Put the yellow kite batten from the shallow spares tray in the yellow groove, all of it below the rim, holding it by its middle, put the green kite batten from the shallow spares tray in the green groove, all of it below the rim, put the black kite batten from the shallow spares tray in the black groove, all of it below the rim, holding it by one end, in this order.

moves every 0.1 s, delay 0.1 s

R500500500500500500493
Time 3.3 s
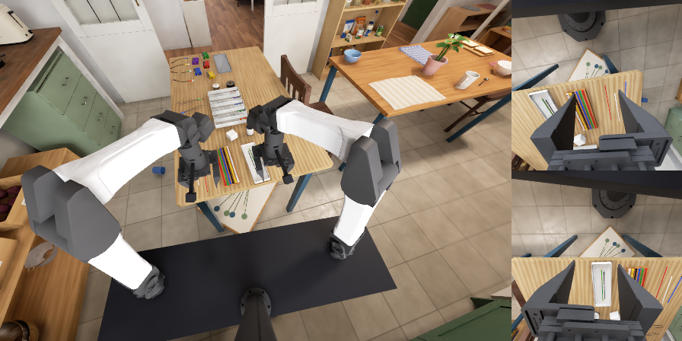C558 R516634328498600500401498483075 L457634319500600500401500485075

R498503508502500500500 L497500500
R495506520505499501480 L492500499
R490511533509498502500 L482501497
R485516547514497503485 L470501495
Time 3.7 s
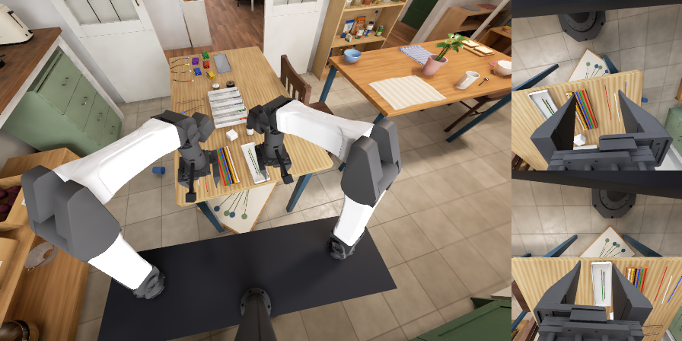C558 R516634329498600500401498483055 L456634319500600500401500485075

R482525557518496504500 L456500492
R481533563520495504485 L447498490
R480538566522494504500 L443496490
R477541568524493505484 L443496490
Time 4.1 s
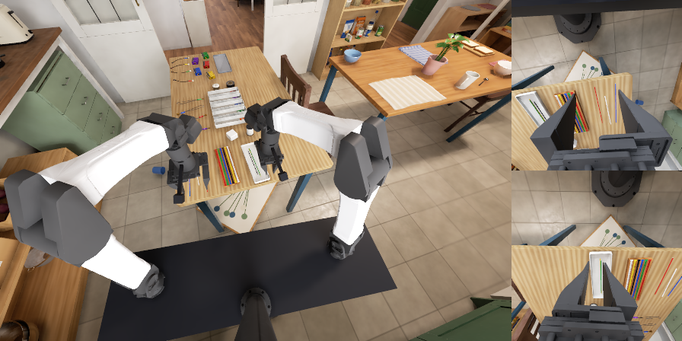C558 R512640341495599512402498480025 L444635317499600499402499481075

R477544570525493505500 L447497490
R477546571525493506500 L453499490
R478547571526493506500 L464499492
R478548571526494506500 L476499494
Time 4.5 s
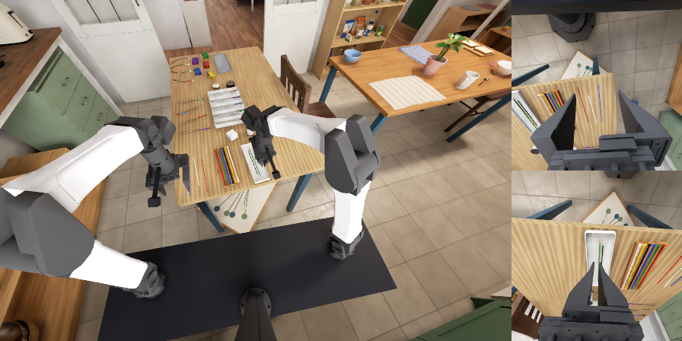C558 R507649354490596528403497475008 L432635315499600499402499481075

R480545566526494506500 L486499497
R481542559524494506500
R484536549521495505500
R488529540518496504500
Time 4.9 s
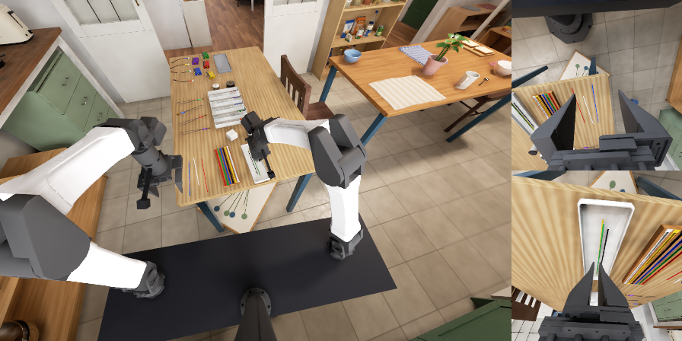C558 R502660368484588544405498470008 L428635315499600499401499484075

R492521530514497503500
hold
hold
hold
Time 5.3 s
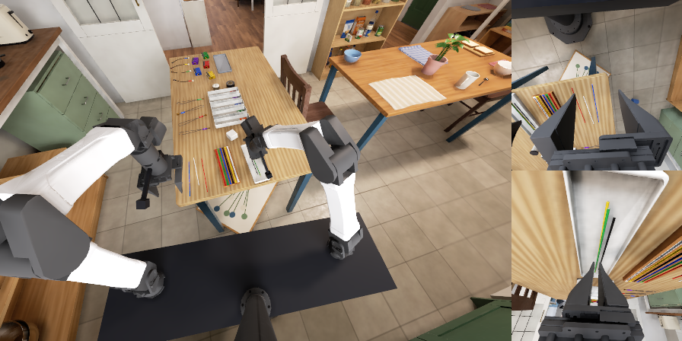C558 R499664375479582553406497467008 L428635315499600499401499484075

hold
hold
R507513502
R507517499499503498500
R507521497497504498500
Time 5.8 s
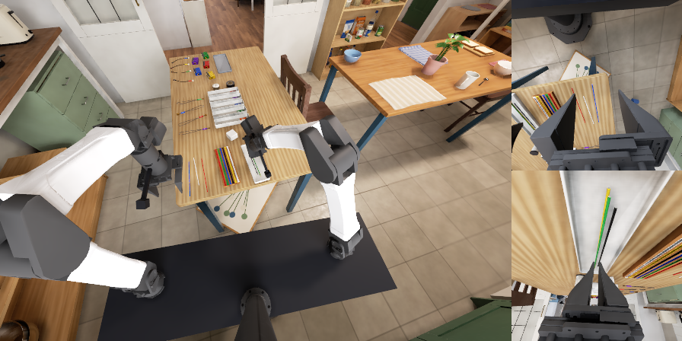C558 R498663376477580556406497466008 L428635315499600499401499485075

R507524496497505498500
R507525496
R506522497
hold
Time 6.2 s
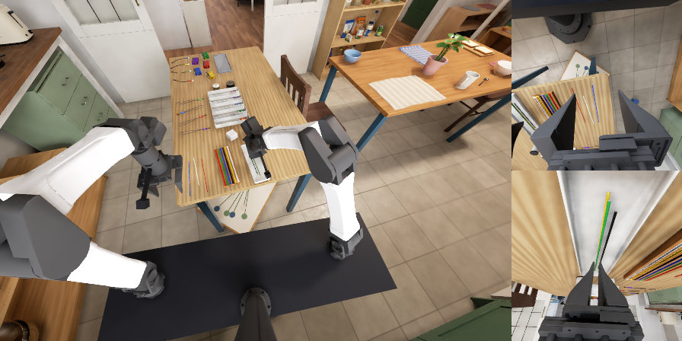C558 R498665376478581555406497467008 L428635315499600499401499485075

hold
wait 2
R503509495496501500500
R502506490494500500500
R502506487493500500500
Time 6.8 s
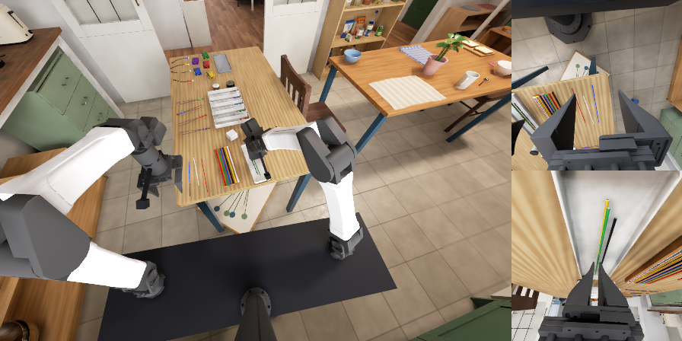C558 R498667376479581555405497468008 L428635315499600499401499485075

R502506486492500500500
R502506487
hold
hold
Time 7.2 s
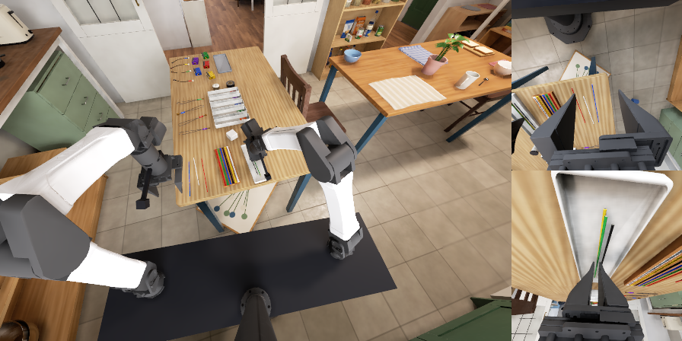C558 R498668374479583552405496468008 L428635315499600499401499485075

hold
hold
hold
R500499499499501501492
R499496501500500501500
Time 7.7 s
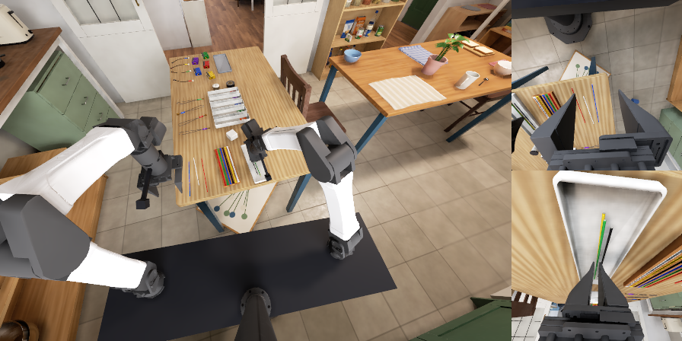C558 R498668373479584551405495468008 L428635315499600499401499485075

hold
R499496501501500501500
hold
hold
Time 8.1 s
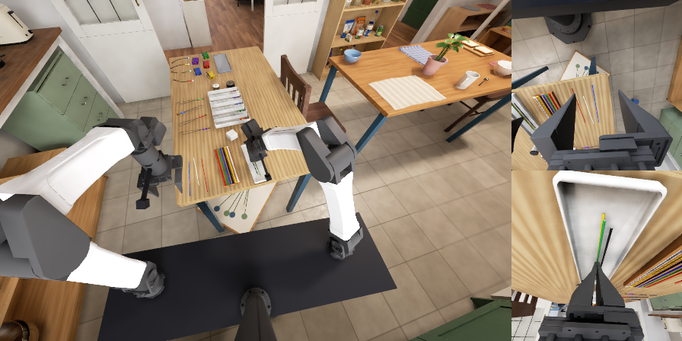C558 R498668373479584551405495468001 L427635315499600499401499485075

hold
R499488504502501502500
R500482506504501503500
R504480508
R508483509505500502500
R513496507503500500500
R518512504500499497500
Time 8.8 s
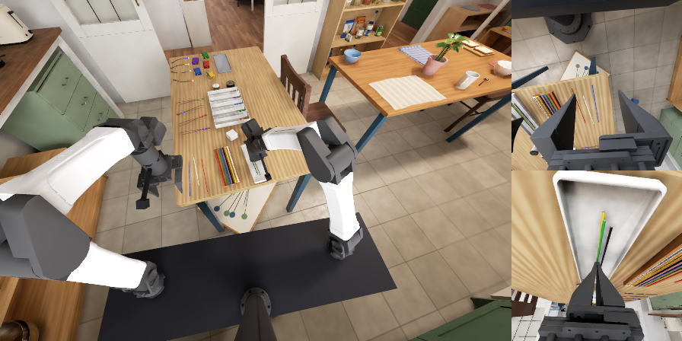C558 R499666374479583552405495469001 L427635315499600499401499485075

R517521501498499496500
R514523498497499495500
R509521497
hold
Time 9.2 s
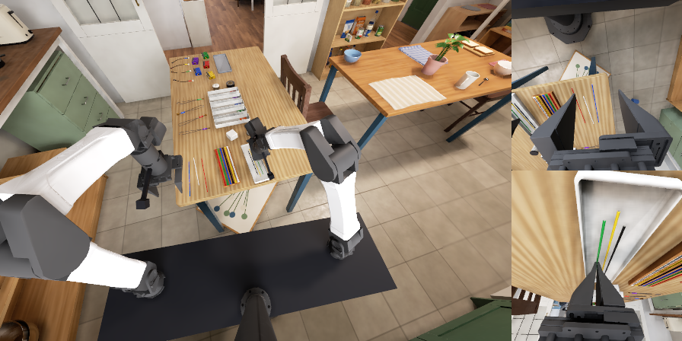C558 R502667375480583552405497469001 L427635315499600499401499485075

R506517497
R505514498498499498500
R505513498
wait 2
R502504500500500500510
R500497502501500501508
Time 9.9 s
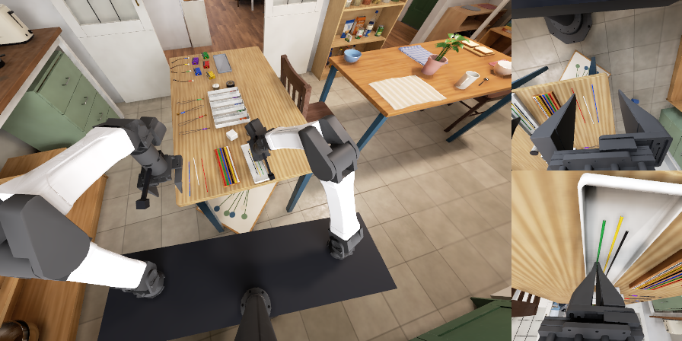C558 R503669375481584551405497469001 L427635315499600499401499485075

R500496503
hold
hold
hold
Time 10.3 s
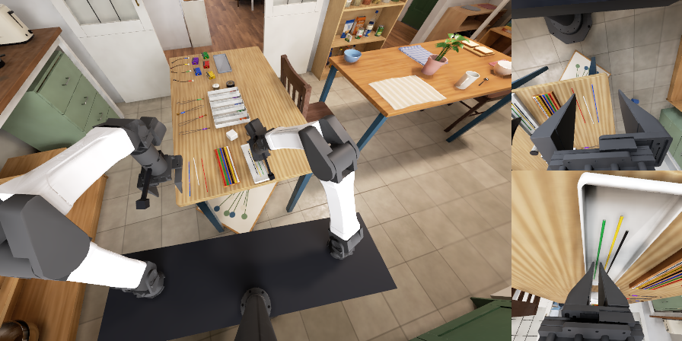C558 R503669375481584551405497469009 L427635315499600499401499485075

hold
R495486503503499502500
R490475503505499504500
R486469505506499504500
R482466506
R482478503504500502500
R482494499501499500500
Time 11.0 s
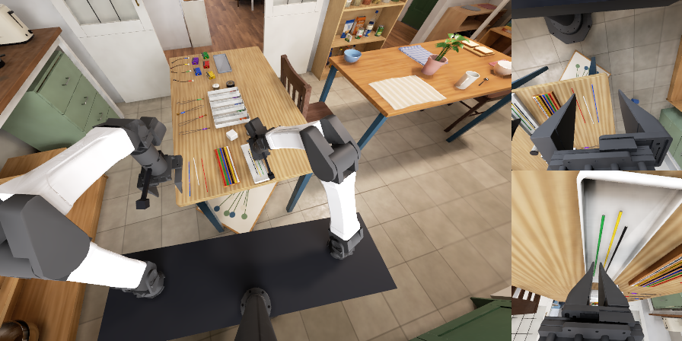C558 R501666375479583552405497468009 L427635315499600499401499485075

R487503497499500499500
R494510496
hold
hold
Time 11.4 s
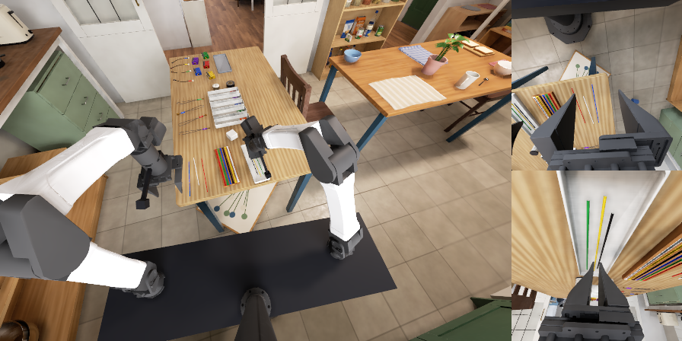C558 R497664375477582553406496466009 L427635315499600499401499484075

R501510499
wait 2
R503510500499501497500
R505512501499500496500
R506515500499500495500
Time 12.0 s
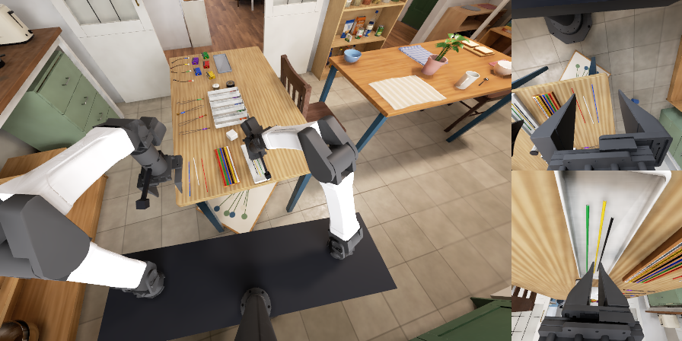C558 R497665374478582553406496466009 L427635315499600499401499484075

R506517500498500495500
R506518499
R505519499498499495500
R504516499
